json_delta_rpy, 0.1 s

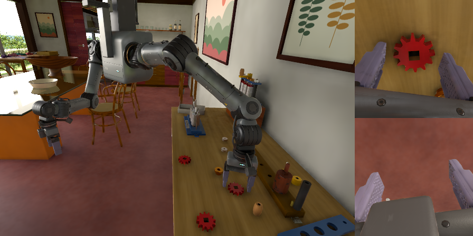R 461 42 783, 0 0 -100, 0 -100 0, 94. L 87 824 826, 0 0 -100, 47 -88 0, 74. Base. Camera 617 1002 1303, -68 -62 -40, -68 73 4

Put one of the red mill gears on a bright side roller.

{"left": {"position": {"x": 0.3, "y": -0.2, "z": -4.0}}}
